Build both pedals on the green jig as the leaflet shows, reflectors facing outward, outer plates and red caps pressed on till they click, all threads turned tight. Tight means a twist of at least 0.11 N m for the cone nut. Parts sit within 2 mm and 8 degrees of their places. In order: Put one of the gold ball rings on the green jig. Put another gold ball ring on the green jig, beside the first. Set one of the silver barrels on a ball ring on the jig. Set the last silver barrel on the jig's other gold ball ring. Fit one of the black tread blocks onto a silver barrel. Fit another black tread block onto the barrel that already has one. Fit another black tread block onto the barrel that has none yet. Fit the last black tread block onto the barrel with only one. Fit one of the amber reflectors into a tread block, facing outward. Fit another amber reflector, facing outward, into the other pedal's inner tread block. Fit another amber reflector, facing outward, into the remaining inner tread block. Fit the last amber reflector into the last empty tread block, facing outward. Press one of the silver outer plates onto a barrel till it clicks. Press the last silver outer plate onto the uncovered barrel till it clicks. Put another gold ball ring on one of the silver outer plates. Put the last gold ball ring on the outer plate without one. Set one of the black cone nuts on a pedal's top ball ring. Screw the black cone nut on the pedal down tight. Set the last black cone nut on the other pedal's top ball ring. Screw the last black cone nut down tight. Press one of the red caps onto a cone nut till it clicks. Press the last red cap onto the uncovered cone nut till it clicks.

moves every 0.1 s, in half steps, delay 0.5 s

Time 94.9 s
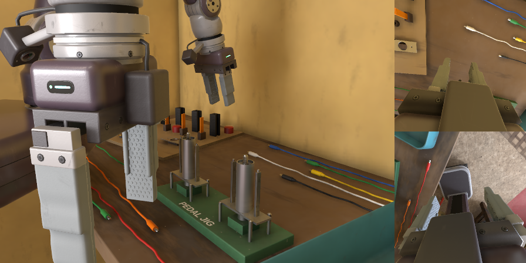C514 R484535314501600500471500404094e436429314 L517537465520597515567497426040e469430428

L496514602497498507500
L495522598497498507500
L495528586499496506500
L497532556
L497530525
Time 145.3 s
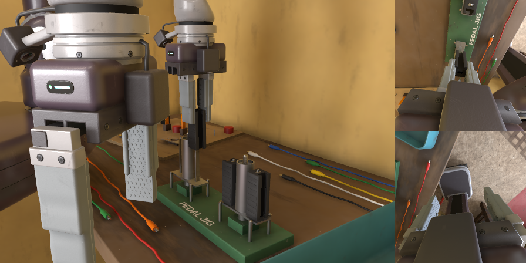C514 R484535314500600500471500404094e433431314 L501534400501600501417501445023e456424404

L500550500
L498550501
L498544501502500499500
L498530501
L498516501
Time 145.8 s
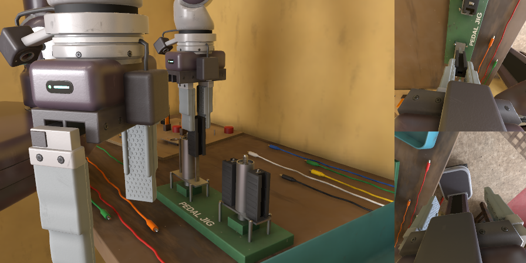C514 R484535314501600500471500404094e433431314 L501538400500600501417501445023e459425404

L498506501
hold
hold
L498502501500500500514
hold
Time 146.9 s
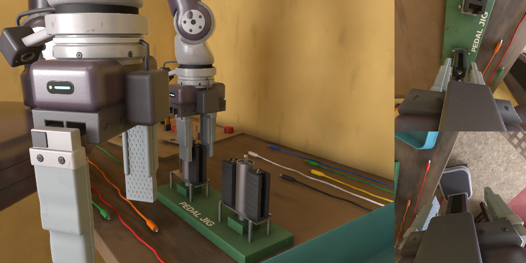C514 R484535314500600500471500404094e433431314 L501551401500600501417501445037e471431402

L497436499
L500422504
L517434534502490499500
L536458569502480496504
L543478591504474495500
L539492603505472497500
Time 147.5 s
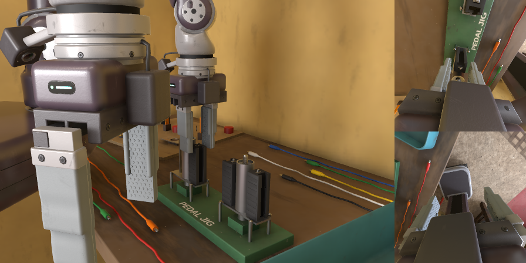C514 R484535314500600500471500404094e433431314 L502545401501600501417501445037e468429403

L528498608506474494500
L519502609506474494500
L508502611506474494500
L501504610507474493500
L492504611507474493500
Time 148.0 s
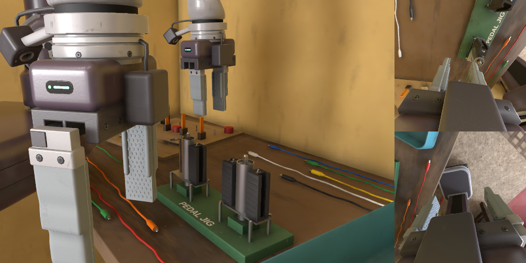C514 R484535314501600500471500404094e433431314 L509532416503600503426504433041e459425407

L486504610506474494500
L481504609505474492500
L476504609505474492500
L470504606505472492500
L465504607505470492500
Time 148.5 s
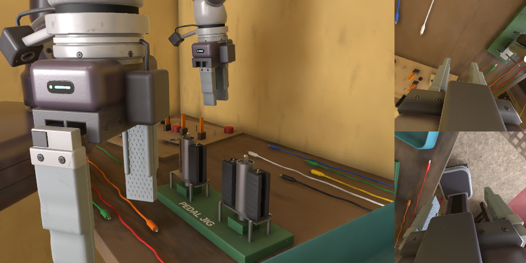C514 R484535314501600500471500404094e433431314 L512533446508599507445510417041e464427417

L464504605505470492500
L462506604505470492500
L458506602505468490500
L455506601504466488500
L455506601503464489500
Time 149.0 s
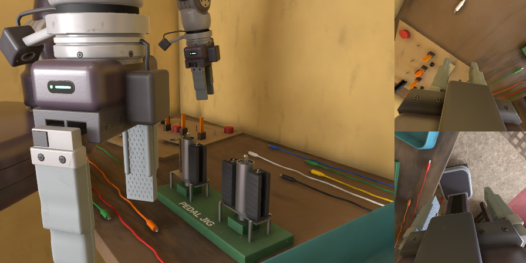C514 R484535314500600500471500404094e433431314 L506534476512599511468514406041e465431430

L456506599503464489500
L455506594501464487500
L458506590500464486500
L459506589500464486500
L462506586500466486500
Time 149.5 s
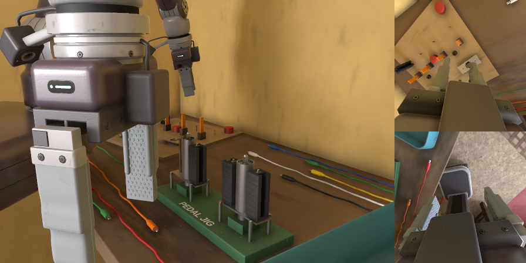C514 R484535314500600500471500404094e433431314 L495536504518597517499517402041e462436444

L463506584500464486500
L464508582500464486500
L467508580499466484500
L466510578498466482500
L470518576498466482500
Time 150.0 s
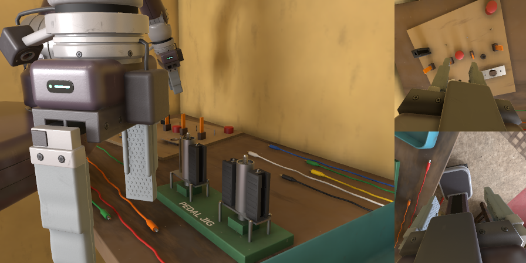C514 R484535314501600500471500404094e433431314 L484537529523595523533514407041e457445459

L473526569499470484500
L483532544501480490500
L491532520501490494500
L498520504
L499506498
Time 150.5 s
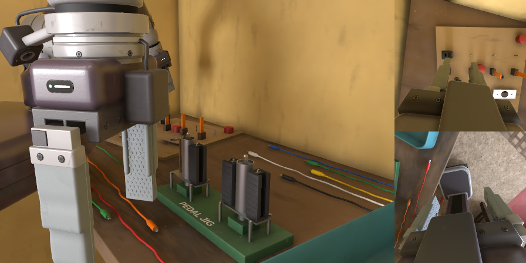C514 R484535314501600500471500404094e433431314 L475540551529591528562505422041e451458471

hold
hold
hold
hold
L501498497
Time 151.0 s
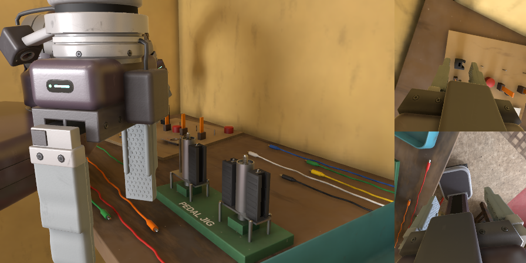C514 R484535314501600500471500404094e433431314 L472547560531590531572499430041e448469478

hold
hold
L501498497
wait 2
L502512496499500503500
L502530496
L501540497
L501542497
L500536496
L500526496
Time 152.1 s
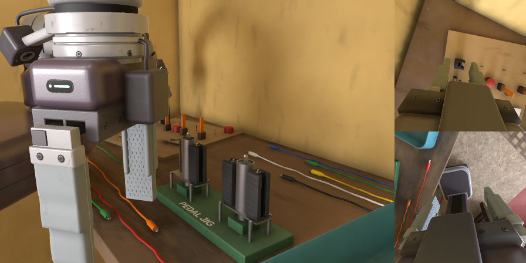C514 R484535314501600500471500404094e433431314 L472547560531590532572500430041e448469478

L499512498
hold
hold
L501498497500498500460
hold
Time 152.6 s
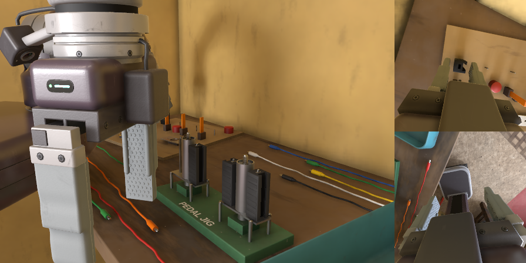C514 R484535314501600500471500404094e433431314 L472557560530590531572500430041e449475480

hold
hold
hold
hold
L499482498
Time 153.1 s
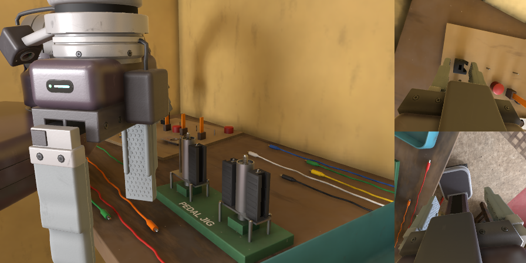C514 R484535314501600500471500404094e433431314 L472559560530590531572500431026e449476480

L499464498
L501446497
L501430494
L500420481500502500500
L502416461500506500500
L502436432500508500500
L504462408498508501500
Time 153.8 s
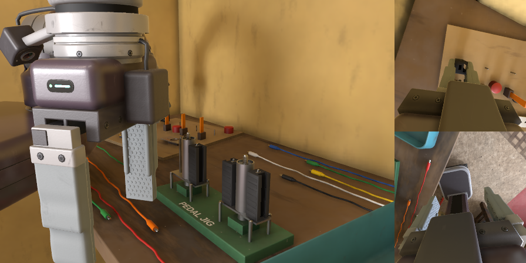C514 R484535314501600499471500404094e433431314 L472556560530590532572500431022e449474479

L503484396498510501500
L504500394497510499500
L505514395497510499500
L503526399498510501500
L502546409498508501500
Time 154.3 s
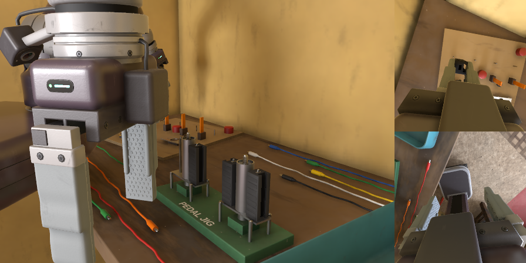C514 R484535314501600499471500404094e433431314 L473537551531590532570501429022e448457470

Re500502500 L502564423497508499500e503500501
L500574448e507520519
Re503496501 L498576471498502501500e503538524
L498558485e504534518
L499530494e502520515
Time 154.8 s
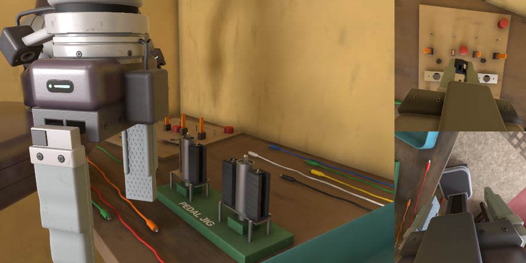C514 R484535314500600499471500404094e433431314 L474538524534590529564501423022e448442455

L500514496
L499506498500500500518
L499502498
hold
hold
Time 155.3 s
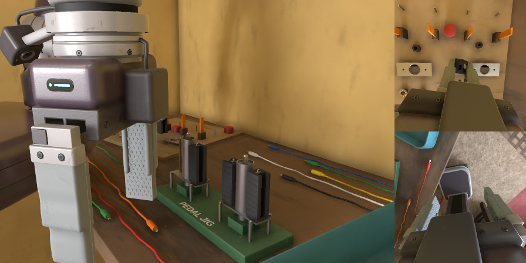C514 R484535314501600499471500404094e434431314 L475557512535590526561500421022e449448458

hold
L499498498
hold
hold
L499482498
L499464498501502502500
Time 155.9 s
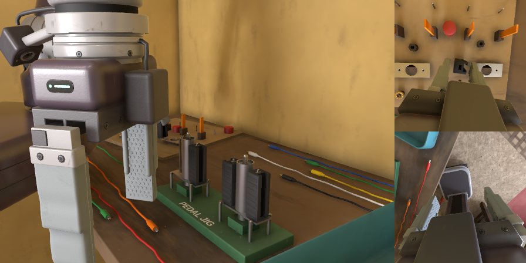C514 R484535314501600500471500404094e434431314 L475559512535590526561500420040e449450459

L502446499503512505500
L502436499506528513500
L501450497507546522500
L502474499506562529500
L503488501506570532500
L500494500506570532500
L501496497504570528500
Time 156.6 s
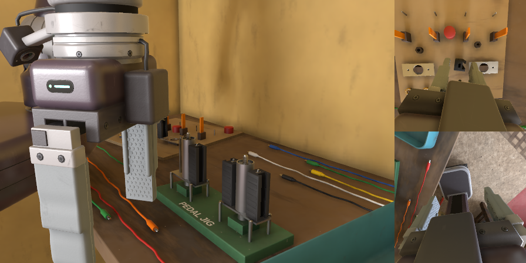C514 R484535314501600500471500404094e434431314 L475550512534591526555503417040e449445456

L500500496500572526500
L501500497499574524500
L499502498497572521500
L499502498493570519500
L499504498492564517500
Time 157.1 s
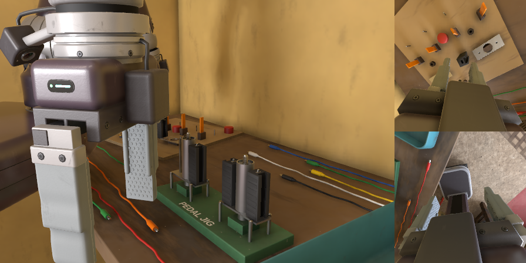C514 R484535314501600500471500404094e434431314 L475545512519597515495516401040e452441455

L501510497496544512500
L500516496499522506500
L498510497
L499502498500500500500
hold
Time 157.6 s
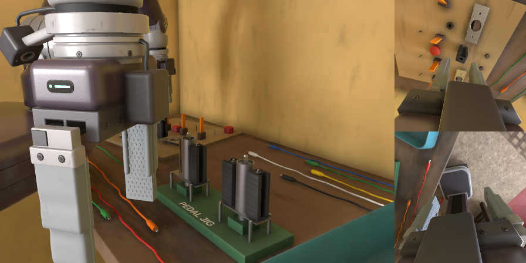C514 R484535314501600500471500404094e434431314 L475546512504600502431504428040e457445458

hold
L497512499
L496528498
L496538498
L497540499
L499534498
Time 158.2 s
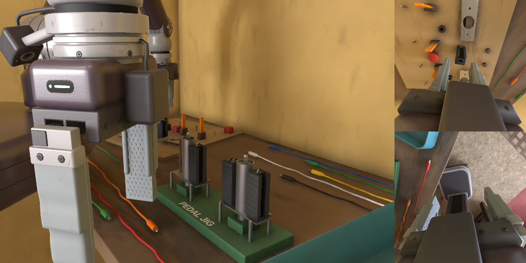C514 R484535314501600500471500404094e434431314 L475548512500600500420500439040e459448460

L499524498
hold
L499500498
hold
L501498497501500502460
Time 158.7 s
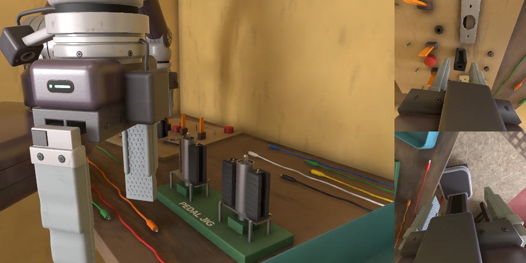C514 R484535314501600500471500404094e434431314 L474556512500600500421500439040e460452464

hold
L499498498
hold
hold
hold
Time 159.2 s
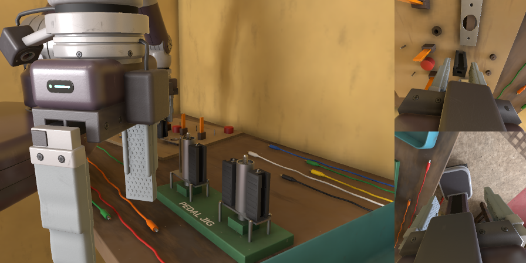C514 R484535314501600500471500404094e434431314 L474560512500600500421500439040e460454465

hold
L499482498
L499464498
L499442498500498500500
L502426492499492498500
L514428463499458498500
L527438434500422500500
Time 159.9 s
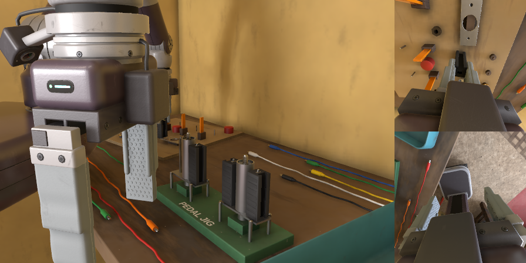C514 R484535314500600500471500404094e434431314 L474560512499600501421500439023e460454465

L534452415498404501500
L536462407497398499500
L536470404497396499500
L537474401497398499500
L538474398496400498500
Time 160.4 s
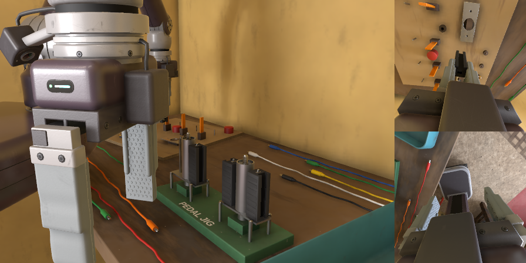C514 R484535314501600499471500404094e434431314 L475545509500600501430501428023e459444457

L537474397496404498500
L534476396497408499500
L530476394497410499500
L526478394496416498500
L522478392496418498500
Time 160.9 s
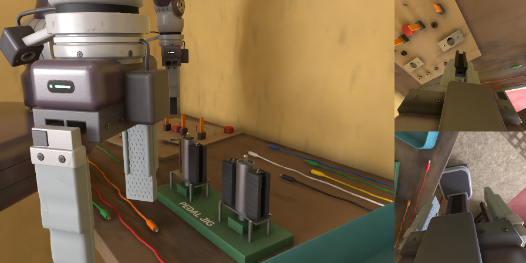C514 R484535314500600499471500404094e434431314 L485535484500600502517502402023e460432438

L516478391497420499500
L511480389497422499500
L504484389496424498500
L495490390496424498500
L482500393497424499500
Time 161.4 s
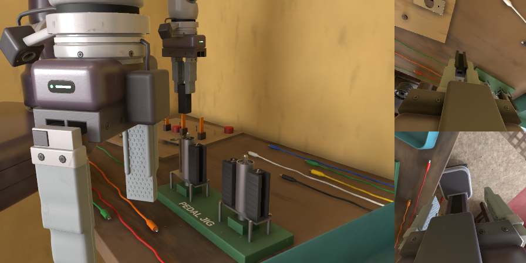C514 R484535314500600499471500404094e434431314 L495529456500600502586501450023e457426420

L477510403496430500500
L483520435494452499500
L491526470497478499500
L496520490
L498506497498498501500
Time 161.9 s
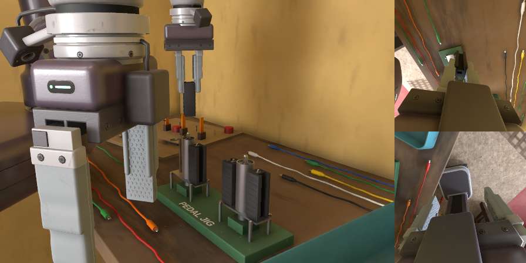C514 R484535314500600499471500404094e434431314 L497525427501600502598499521023e447423407

hold
L497498499
L498500501
L498504501
L497510499500498500500
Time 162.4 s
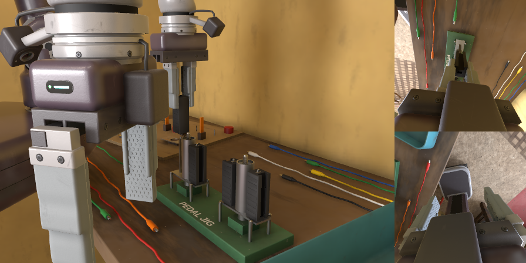C514 R484535314500600500471500404094e434431314 L494530412501600501584499555023e445423406

L497512499
L498510501
L498508501
L499506498
L499502498
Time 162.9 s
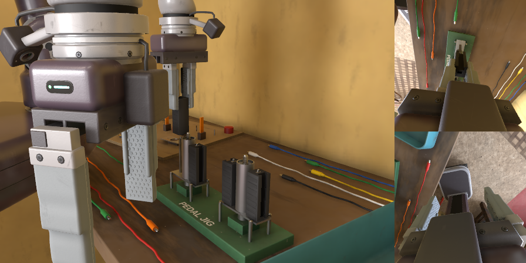C514 R484535314501600500471500404094e434431314 L494530412500600501583499555023e446423406

hold
hold
hold
L498500501
hold
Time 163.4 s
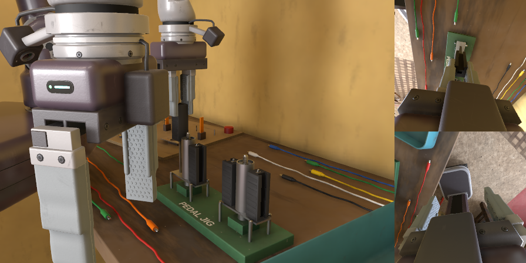C514 R484535314500600500471500404094e434431314 L493533412500600501583500556023e448424406

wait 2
L497512499
L498528501
L498542501
L498550501
L498550501
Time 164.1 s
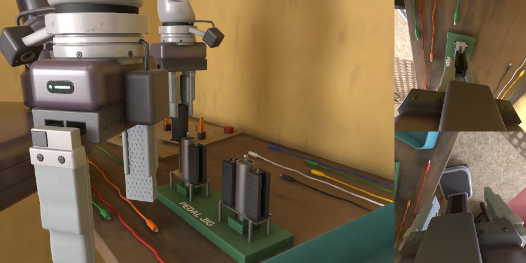C514 R484535314500600500471500404094e434431314 L493533412500600500583500556023e448424406

L497544499
L497530499
L498518501
hold
hold
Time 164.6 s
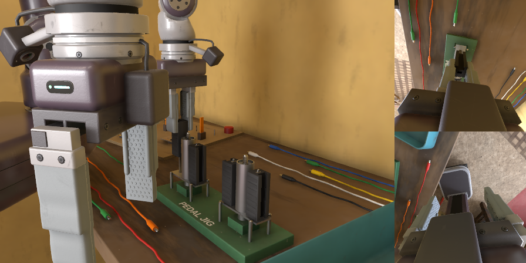C514 R484535314501600500471500404094e434431314 L493542413500600500583500556023e457426407

L498500501501500502500
hold
hold
L498500501500500500515
hold
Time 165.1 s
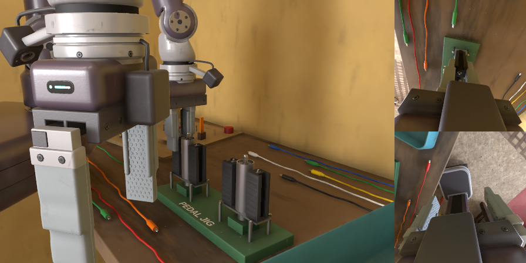C514 R484535314501600500471500404094e434431314 L493550412500600500583500556023e465430408

hold
hold
hold
hold
R497496499 L497496499
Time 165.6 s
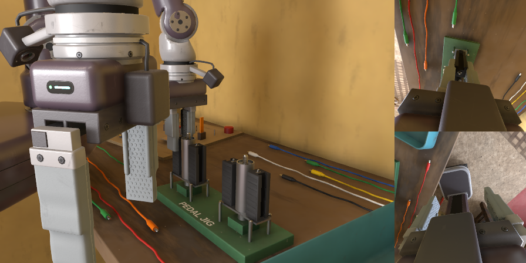C514 R484535314500600500471500404094e434431314 L493550412500600500583500556034e465430408

R497484499e503482501 L497486499e499486498
R500470500e504466500 L497470499e502470499
R500458500e503458501 L500458500e502458499
R497450499e496454500 L500448500e494452499
R497444499e493452500 L497442499e489450497
R497448499e497454499 L497448499e492452498
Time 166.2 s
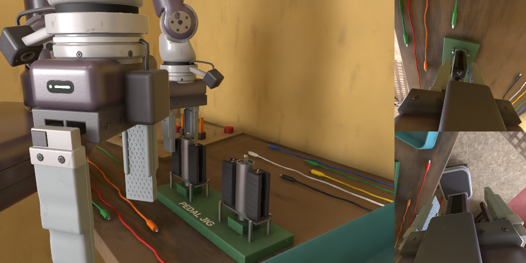C514 R484535314500600500471500404094e433431314 L493550413500600500583500556038e465430408

R500456500e502456499 L499456498e502458499
R500460500e503458501 L500460500e504458500
R500458500e500458500 L500458500e503458501
R497458499e500458500 L498458501e502458499
R497456499e500456500 L497456499e502458499
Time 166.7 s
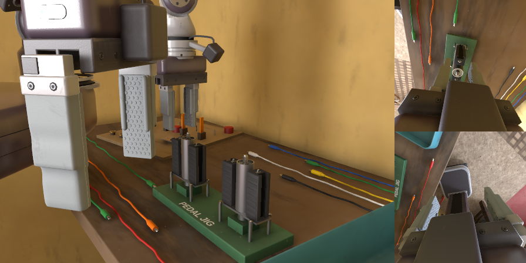C514 R484523314501600500471500404094e433419314 L493538413500600500583500556038e464418408

R497464499e504460500 L497464499e509460499
R500476500e509468499 L499476498e514470500
R500490500
hold
L498498501
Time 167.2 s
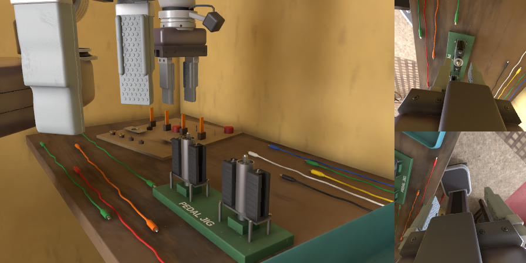C514 R484511314500600500471500404094e433407314 L493526413500600500583500556038e464406408

hold
hold
L504488510502504499500
L512480526500510500483
L522486557500520500500
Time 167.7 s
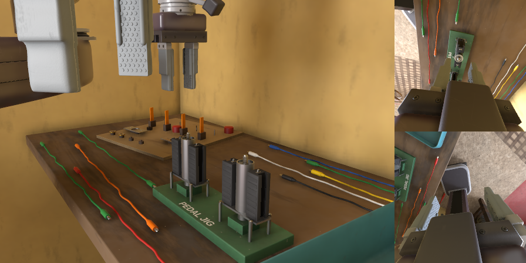C514 R484506314500600500471500404094e434401314 L493521412500600500583500556038e466400408

L530498585500530500500
L531510601500536500500
L527518606502538499500
L520524608502540499500
L513526607503540501500
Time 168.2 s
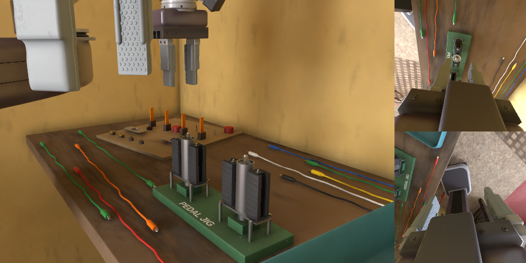C514 R484506314500600500471500404094e434401314 L494519415500600500585500553029e464399409

L508526606504542500500
L506526607503542498500
L503528607502544499500
L503530607503544501500
L502532608504546500500
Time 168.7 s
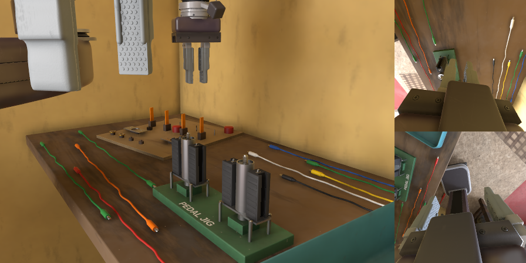C514 R484506314501600500471500404094e434401314 L502522442500600499597500522021e472405424

L502532605503548498500
L501532603502548499500
L499536600502548499500
L500544597503546498500
L500550587503542498500
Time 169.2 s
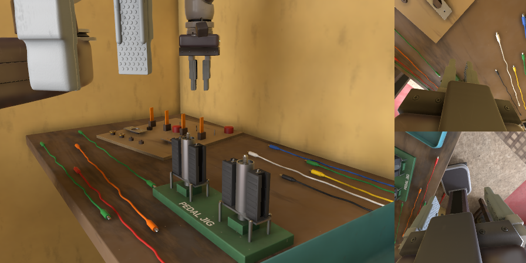C514 R484506314501600500471500404094e434401314 L504530472500600499598500482021e477416443

L498546553504528500500
L498538523504512500500
L499520506
hold
hold
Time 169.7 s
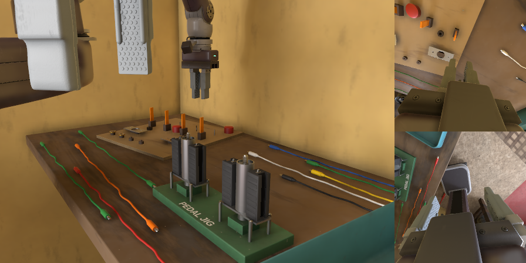C514 R484506314501600500471500404094e434401314 L504540500500600499581499441021e478432461

L499498498500500500500
hold
hold
L501510497500502500500
L502520496
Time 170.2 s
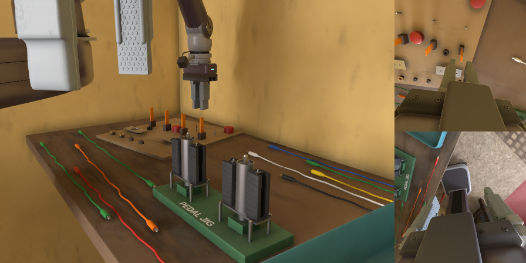C514 R484506314500600500471500404094e434401314 L504548508500600500573500431021e479441466

L502528499500502500500
L502532499502504499500
L501524497
L499510498
hold
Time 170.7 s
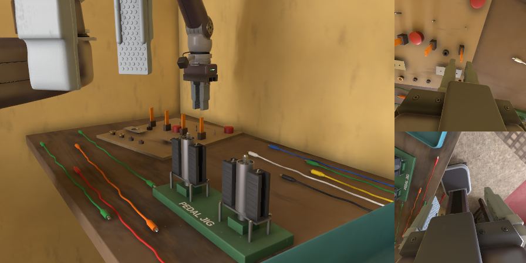C514 R484506314500600500471500404094e434401314 L504549508500600500572500431021e479442467

L499498498
L499498498500500500479
hold
hold
hold
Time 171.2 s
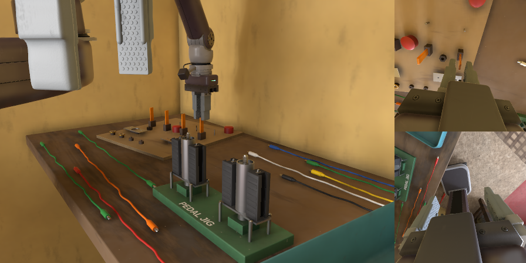C514 R484506314500600500471500404094e434401314 L505556508500600500571500429021e481447468

hold
hold
hold
L499486498
L499472498
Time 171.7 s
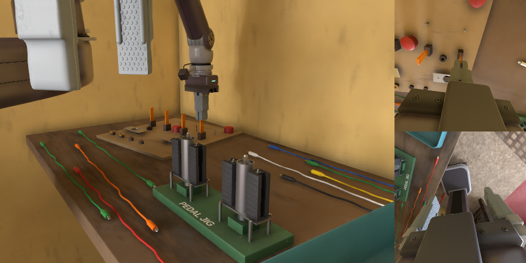C514 R484506314500600500471500404094e434401314 L505557508500600500571500429003e481448468

L498464497
L499460494
L497452476
L495448451498504501500
L494450426498506501500
L495454409498506501500
L495460402498506501500
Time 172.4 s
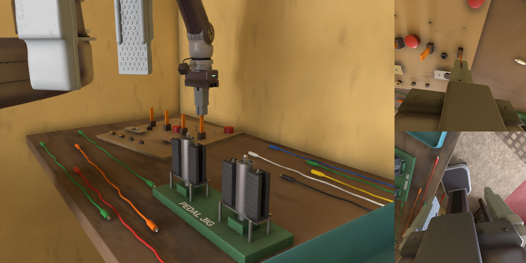C514 R484506314500600500471500404094e434401314 L505553508500600501571500429003e480444467

L493466398498506501500
L493470398498506501500
L493472398498506501500
L492472397498506501500
L492472397498506501500
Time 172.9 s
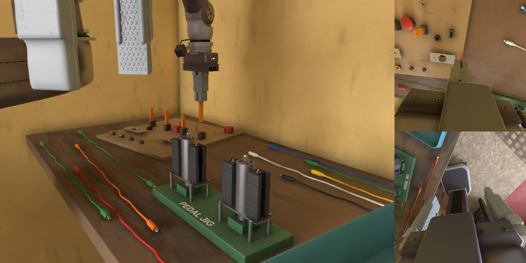C514 R484506314500600499471500404094e434401314 L504539493500600501568500427003e479428457

L489472396497506499500
L487474397497506499500
L485474396498506501500
L481476398497506502500
L477480399496506500500
